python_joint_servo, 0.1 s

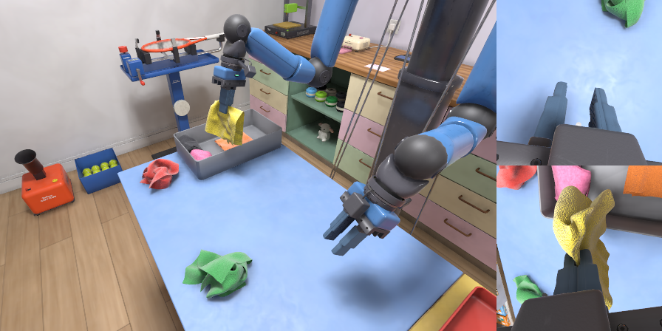R joints 13 6 120 6 -111 66, 489 -285 231, 29 4 -96, -93 -24 -29, 4. L joints 6 -3 109 14 -77 -26, 525 212 141, 50 -18 -85, -35 -94 0, 28. Torso joints 777. Base. Camera 850 402 607, -42 -66 -62, -83 56 -3
right.servo_j([0.225, 0.109, 2.102, 0.110, -1.931, 1.155])
right.gripper.move(0.004)
left.servo_j([0.112, -0.045, 1.899, 0.246, -1.349, -0.458])
left.gripper.move(0.028)
torso.move(0.777)
base.move(0.000, 0.000, 0.000)

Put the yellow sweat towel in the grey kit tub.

right.servo_j([0.300, 0.126, 2.080, 0.116, -1.920, 1.206])
right.gripper.move(0.006)
